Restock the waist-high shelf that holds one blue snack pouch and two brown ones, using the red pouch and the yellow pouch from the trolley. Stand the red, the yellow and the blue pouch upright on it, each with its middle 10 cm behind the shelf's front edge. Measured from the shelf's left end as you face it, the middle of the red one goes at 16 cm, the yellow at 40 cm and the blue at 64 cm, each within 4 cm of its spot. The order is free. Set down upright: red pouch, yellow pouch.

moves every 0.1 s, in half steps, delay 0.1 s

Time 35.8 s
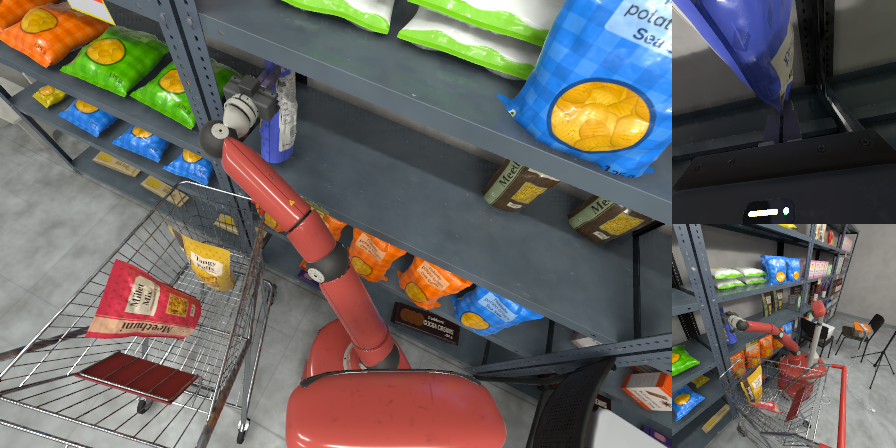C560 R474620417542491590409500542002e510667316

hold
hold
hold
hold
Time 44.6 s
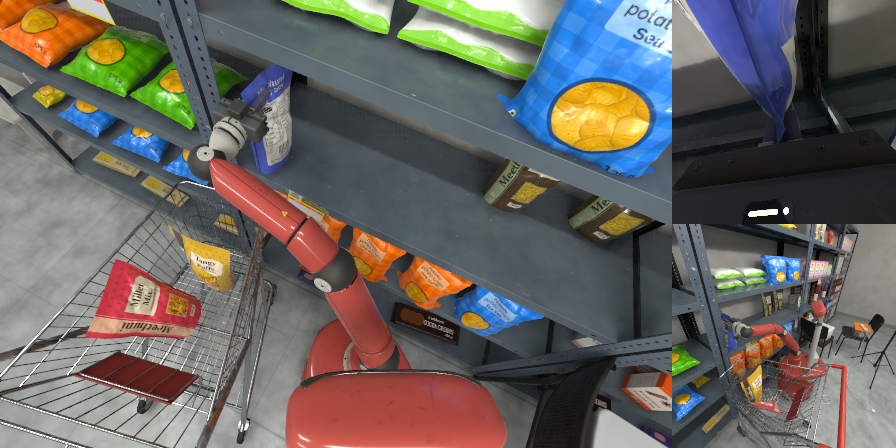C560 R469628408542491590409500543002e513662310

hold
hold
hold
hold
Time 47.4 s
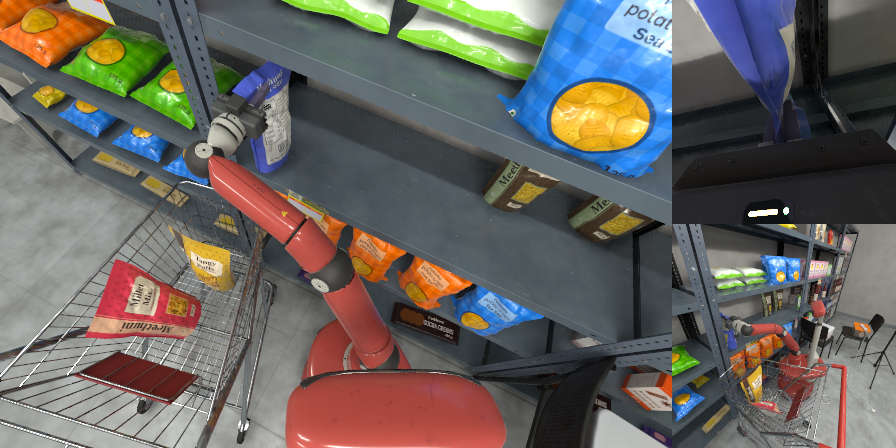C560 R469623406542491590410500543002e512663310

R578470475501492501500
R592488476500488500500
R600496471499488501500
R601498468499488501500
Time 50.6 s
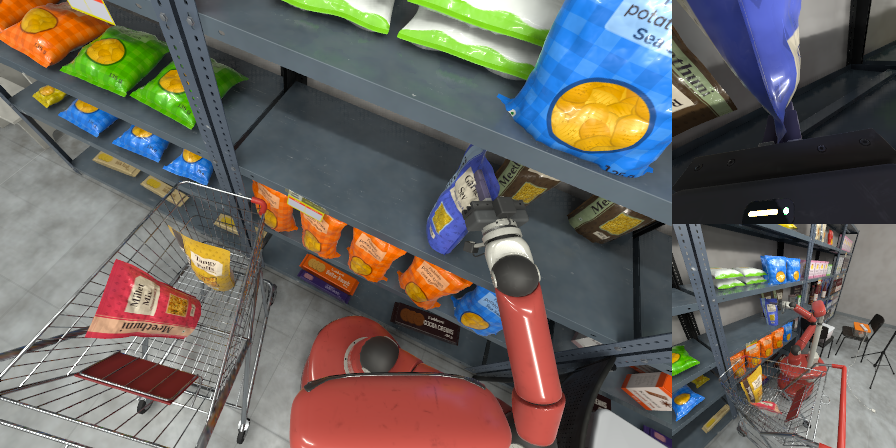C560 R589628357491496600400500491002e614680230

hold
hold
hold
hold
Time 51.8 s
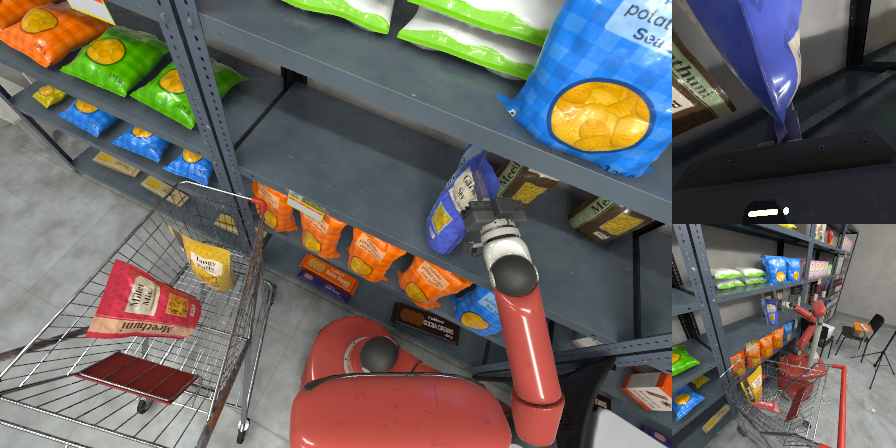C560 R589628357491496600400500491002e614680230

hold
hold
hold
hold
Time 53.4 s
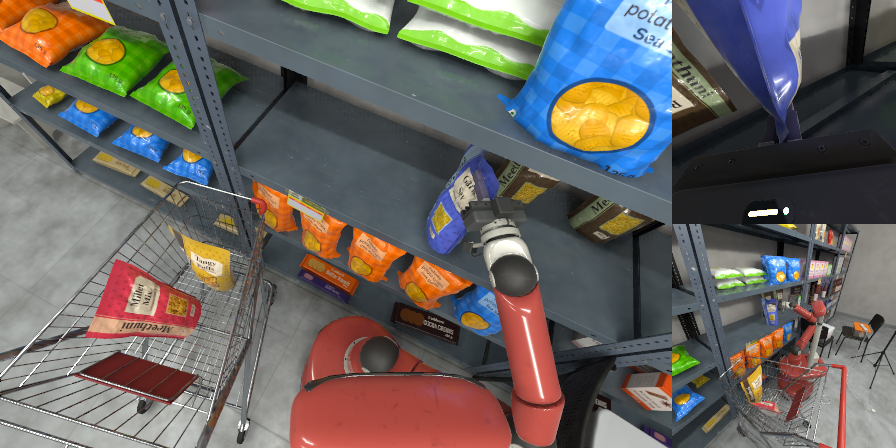C560 R589628357491496600400500491002e614680230

hold
hold
hold
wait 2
R492500497
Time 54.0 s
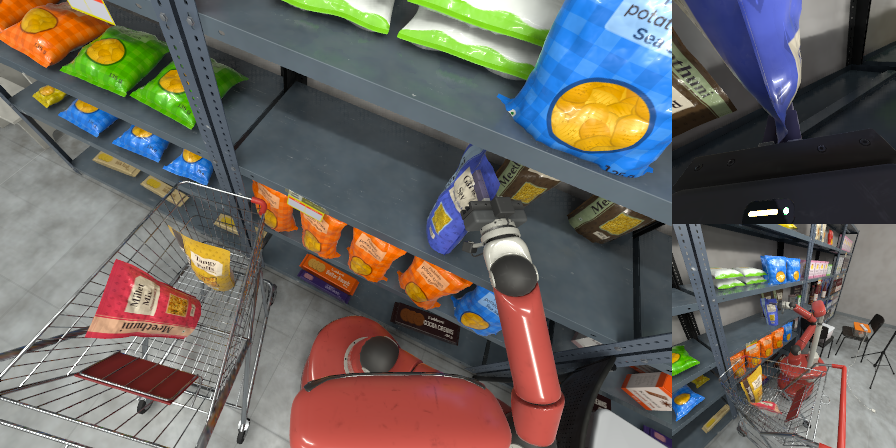C560 R589628357491496600400500491002e614680230

R486500494500500500510
R483500491500500500507
R483500491500500500519
R490500492
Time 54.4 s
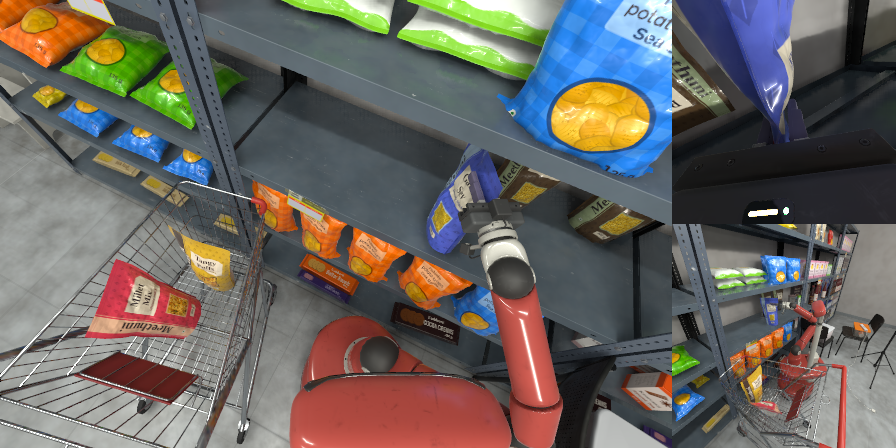C560 R587628356491496600400500491008e612680229

R496500496499500499540
R497500494499500499528
R498500491500500500536
R499500490
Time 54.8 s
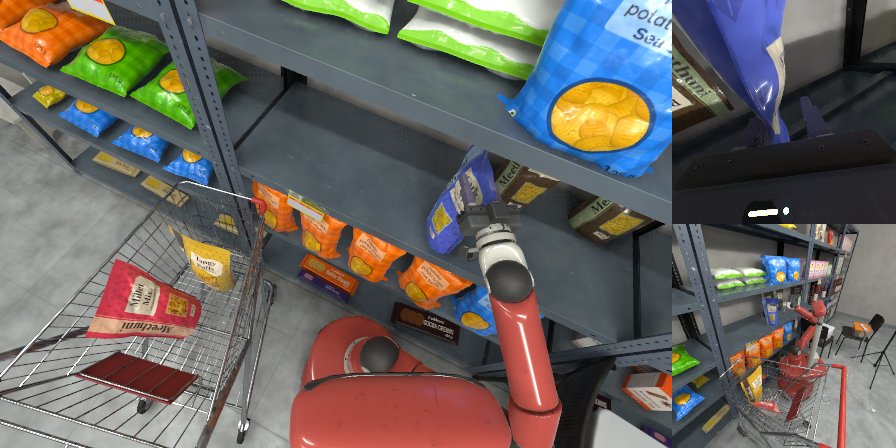C560 R586628354492496600400500492051e612680228

R500500492500500500518
R500500494e508508500
R499500496
R499500499
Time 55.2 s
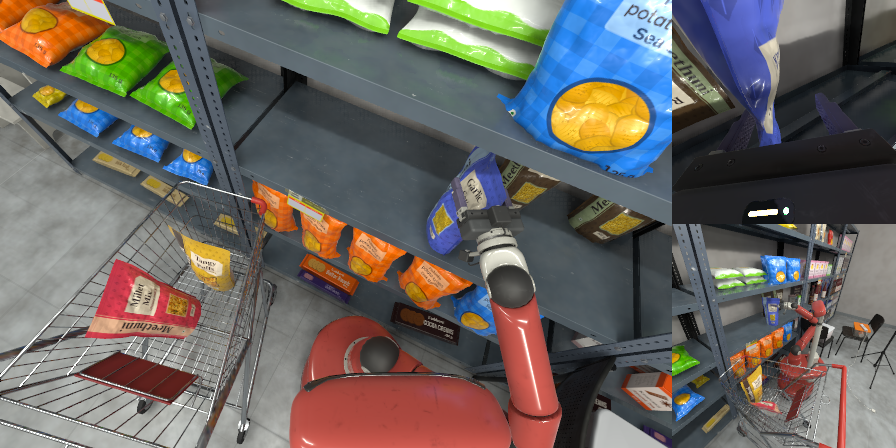C560 R586628351492496600400500492084e612682227

hold
hold
hold
hold
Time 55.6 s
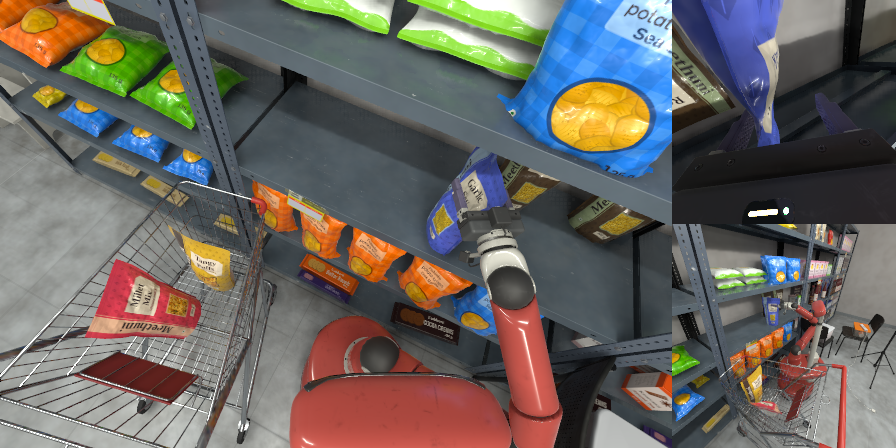C560 R586628351492496600400500492084e613682227

hold
hold
hold
hold
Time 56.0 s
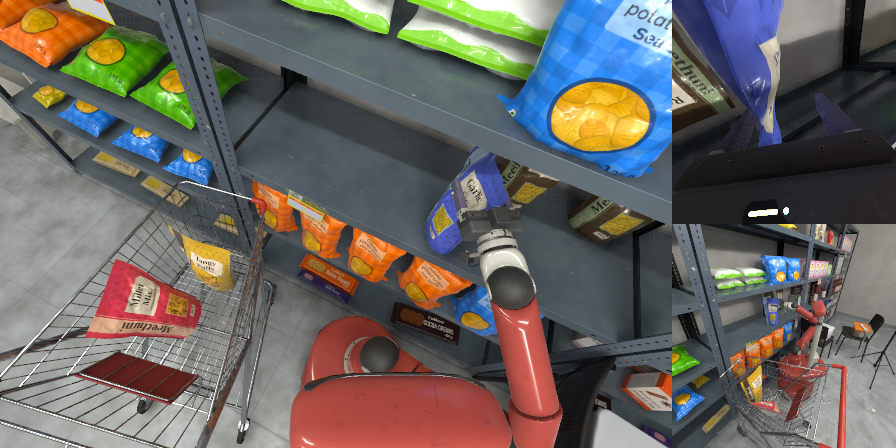C560 R586628351492496600400500492084e613682227

R503500500500500500513
R507500499500500500526
R511500498
R510500499
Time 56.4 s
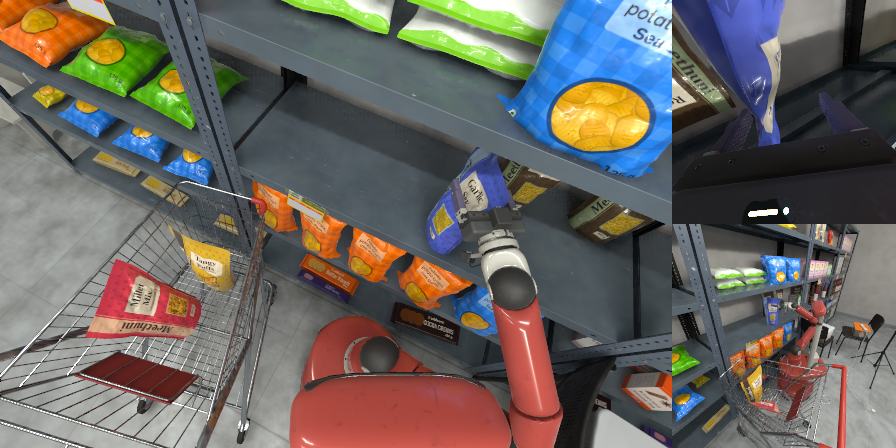C560 R587628351492496600400500492101e613683227

hold
R500502500
hold
R499500501
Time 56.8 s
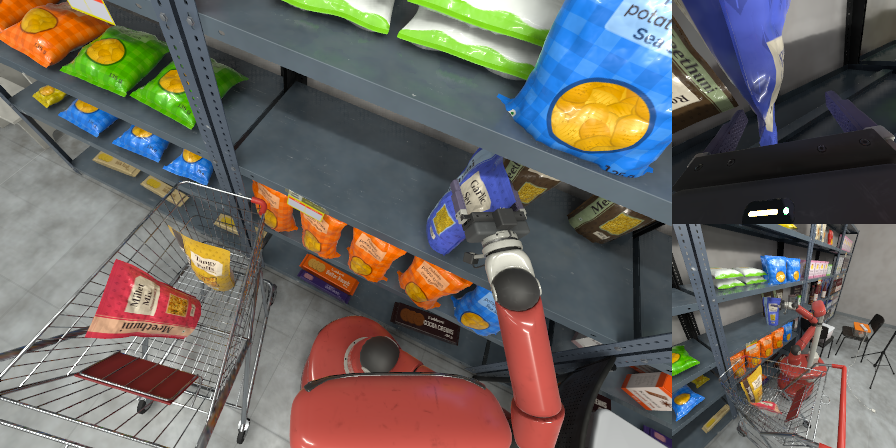C560 R588628350492496600400500492110e614684227

hold
hold
hold
hold
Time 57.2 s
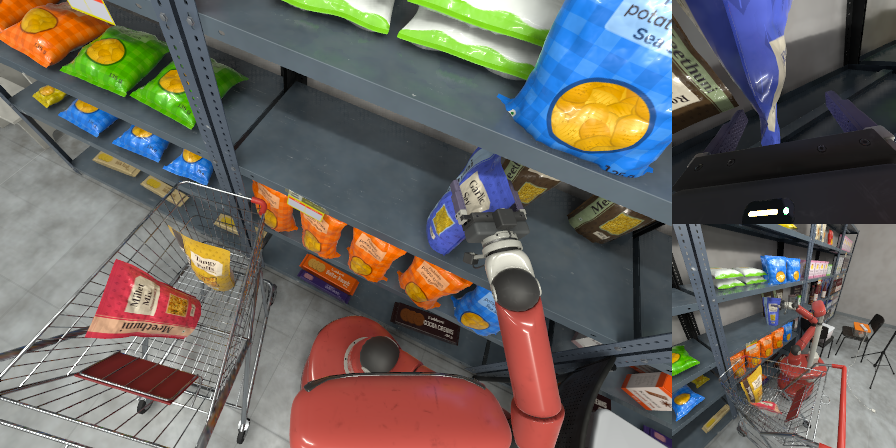C560 R588628350492496600400500492110e614684227

hold
hold
R500500494
R501500486
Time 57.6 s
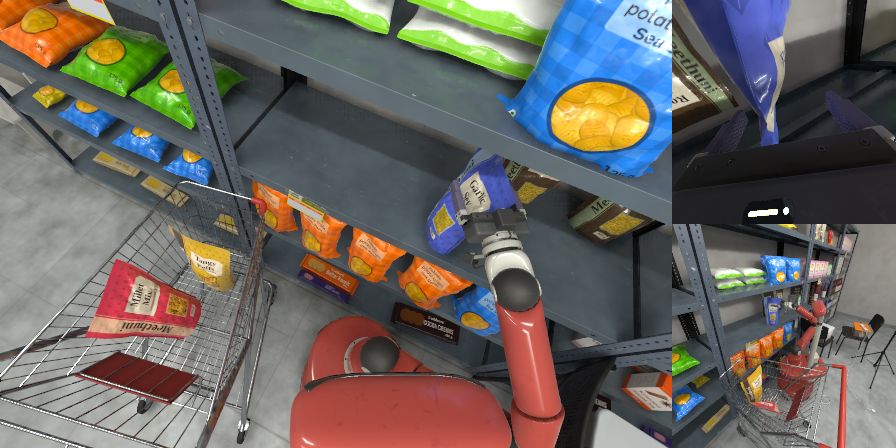C560 R588628350492496600400500492110e614684227

R503500473
R505500461
R507500442
R508500431
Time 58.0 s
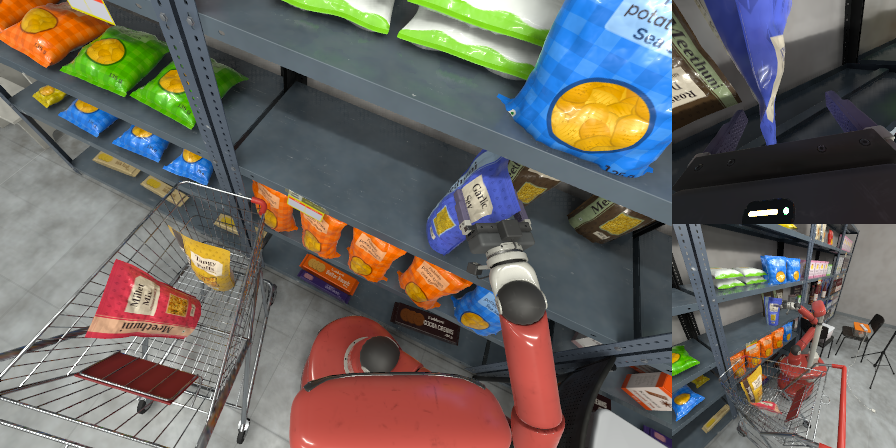C560 R590628343492496600400500492110e615687224

R505500425e511544474
R503500429
R504500448
R503498468
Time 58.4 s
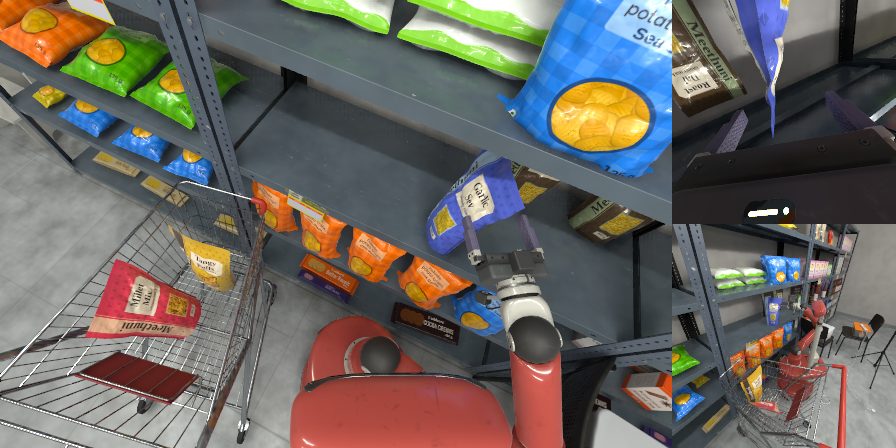C560 R591628327492496600400500492110e617696217

R499498487
hold
R499500501
hold
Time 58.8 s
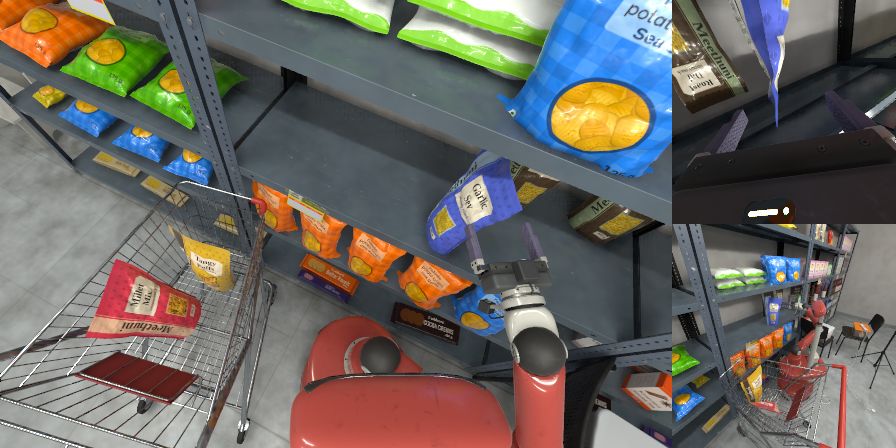C560 R591628324492496600400500492110e617698216

hold
hold
hold
hold
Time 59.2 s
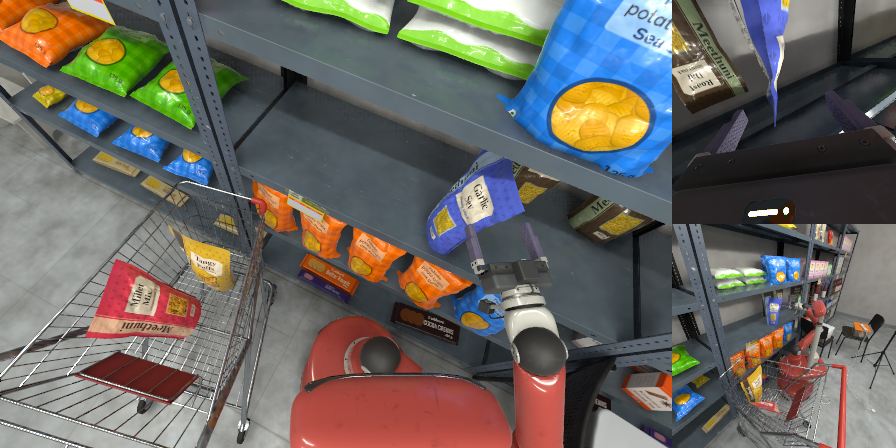C560 R591628324492496600400500492110e617698216

hold
R490502492497498506500
R480504481494494514500
R459506464489490526500
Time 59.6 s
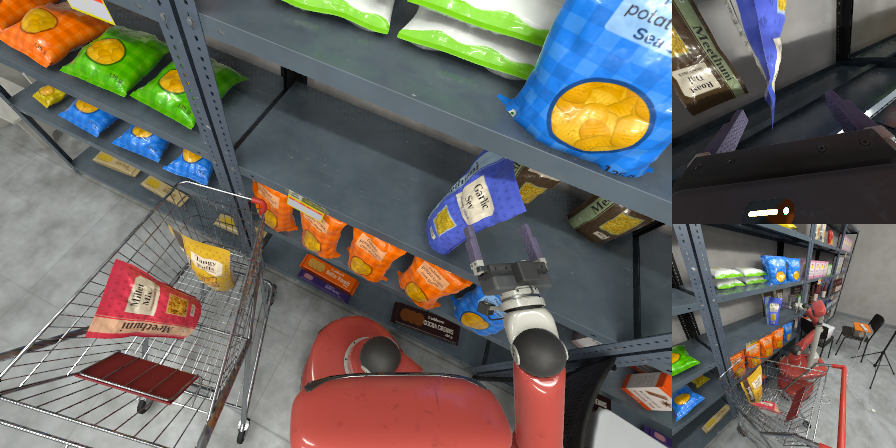C560 R590628323491497600400497491110e616698216

R440512455485488538500
R413522458479486549500e470498473
R395532468473484557495e467490476
R387540489470484557500
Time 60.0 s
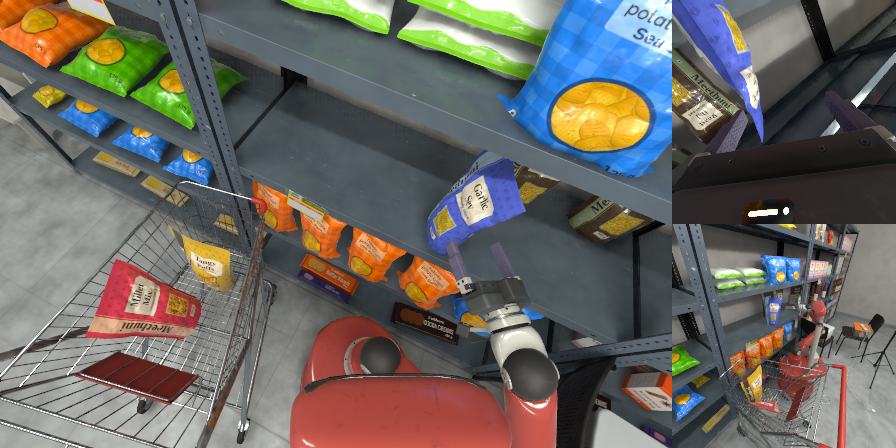C560 R575632314481505598408465484110e612699211

R386544506469486552494
R390546519471488548500
R391548526471490545500
R394548529470492544500
